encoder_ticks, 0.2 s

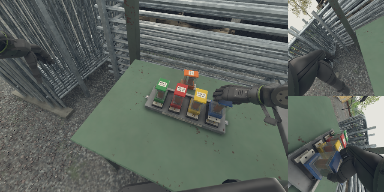R joints 102 107 -108 128 91 -42 -53, 401 -384 146, 41 -23 -88, 49 87 0, 45, tips 12 11 104, 18 69 105, 4 69 106, -10 69 102, -23 64 92. L joints -19 125 27 118 93 -51 52, 496 278 298, 0 0 -100, -100 0 0, 81, tips 13 10 103, 18 -89 104, 3 -90 105, -11 -90 102, -24 -88 86. Torso joints 741. Base. Camera 129 -11 556, 64 -8 -77, -12 -99 0
3204,3268,822,3502,3085,1568,1446,45,12,11,104,18,69,105,4,69,106,-10,69,102,-23,64,92,1829,3475,2356,3389,3102,1463,2636,81,13,10,103,18,-89,104,3,-90,105,-11,-90,102,-24,-88,86,741,0,0,2048

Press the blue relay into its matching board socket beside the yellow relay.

3199,3268,818,3499,3081,1570,1452,31,13,45,94,17,48,101,3,60,103,-10,64,101,-24,64,92,1830,3475,2355,3389,3102,1463,2636,81,13,10,103,18,-89,104,3,-90,105,-11,-90,102,-24,-88,86,741,0,0,2048
